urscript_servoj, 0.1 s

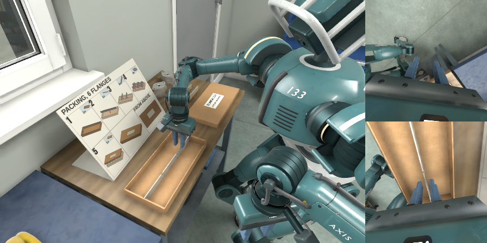R joints 68 37 -74 114 76 -99 22, 395 -120 62, 0 1 -100, 78 -63 -1, 18. L joints 90 79 -73 133 102 -102 -34, 311 298 180, 0 0 -100, 100 0 0, 36. Torso joints 255. Base. Camera 515 496 679, -16 -76 -63, -98 21 0
servoj([1.1919, 0.6486, -1.2830, 1.9963, 1.3196, -1.7292, 0.3918]) # right
rq_move(213) # right
servoj([1.5690, 1.3707, -1.2762, 2.3208, 1.7783, -1.7847, -0.6002]) # left
rq_move(171) # left
set_torso([0.255])
set_base([0.000, 0.000, 0.0000])

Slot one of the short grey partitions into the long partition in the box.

servoj([1.2046, 0.7816, -1.2292, 2.0810, 1.3855, -1.7535, 0.3473]) # right
rq_move(204) # right
